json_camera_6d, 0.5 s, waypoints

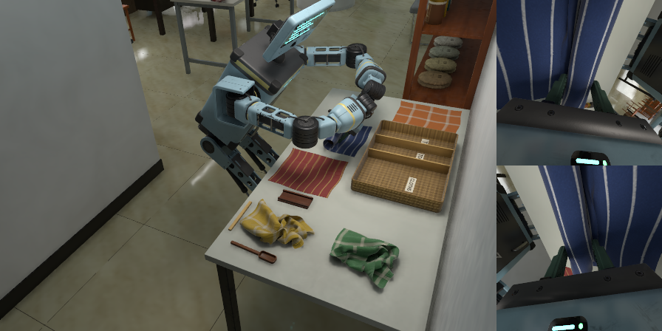R 381 -129 1774, -42 54 73, 78 63 -2, 46. L 449 -206 1873, -42 55 72, -78 -63 3, 46. Base. Camera 1825, -7 -80 -60
{"right": {"position": [0.381, -0.129, 1.774], "rotation": [0.471, -0.561, 0.681, 0.778, 0.628, -0.021], "gripper": 0.046}, "left": {"position": [0.449, -0.206, 1.873], "rotation": [-0.472, 0.546, -0.693, -0.775, -0.631, 0.031], "gripper": 0.046}, "base": [0.000, 0.000, 0.000]}

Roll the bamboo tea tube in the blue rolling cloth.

{"right": {"position": [0.382, -0.127, 1.776], "rotation": [0.464, -0.562, 0.685, 0.741, 0.670, 0.047], "gripper": 0.042}, "left": {"position": [0.450, -0.202, 1.874], "rotation": [-0.470, 0.549, -0.691, -0.733, -0.678, -0.040], "gripper": 0.043}, "base": [0.000, 0.000, 0.000]}
